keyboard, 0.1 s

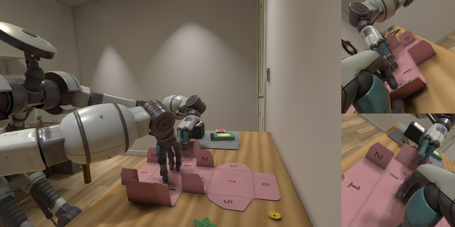R -23 329 734, 1 100 0, 34 -1 94, 67, tips 21 14 153, 30 101 155, 6 102 155. L 43 322 927, -9 97 -24, 33 26 91, 13, tips 24 -35 134, 26 -81 135, 8 -55 93. Base. Camera 351, -1 16 99, 100 6 0

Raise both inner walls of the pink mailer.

R> x3 L> x4 thumb 0 -4 0 index 0 4 0
